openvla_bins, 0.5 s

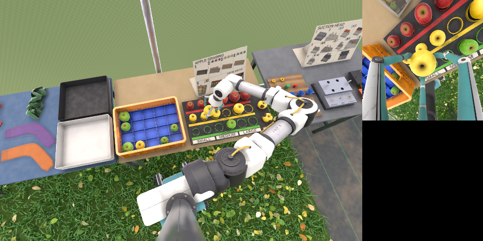R 190 -69 1182, -9 32 94, 58 79 -21, 68, tips 0 -39 198, 35 21 199, -36 21 199. Base. Camera 1252, 0 -36 -93

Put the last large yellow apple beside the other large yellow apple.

221 107 140 128 128 128 78 128 128 128 128 128 128 128 128 128 128 128 128
